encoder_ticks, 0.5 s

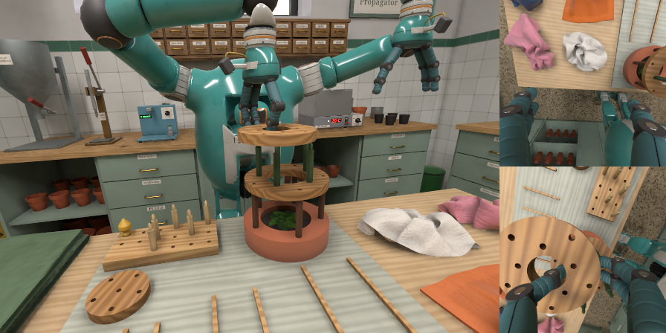R joints 112 45 -76 97 -71 92 56, 422 -37 1090, 0 0 -100, -94 -35 0, 41, tips 0 -30 145, 12 29 146, -12 29 147. L joints 99 92 -60 110 -66 106 -44, 370 337 1158, 0 0 -100, 0 -100 0, 126, tips 0 75 145, 12 -74 147, -12 -74 147. Torso joints 480. Base. Camera 900 -151 1160, -94 17 -30, 19 98 -4
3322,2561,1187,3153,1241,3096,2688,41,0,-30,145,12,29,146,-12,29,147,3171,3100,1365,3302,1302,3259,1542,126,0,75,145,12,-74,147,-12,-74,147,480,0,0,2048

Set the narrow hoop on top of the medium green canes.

3349,2513,1202,3242,1265,3070,2828,27,0,-12,140,12,15,143,-12,12,142,3170,3099,1365,3302,1302,3259,1542,126,0,75,145,12,-74,147,-12,-74,147,480,0,0,2048
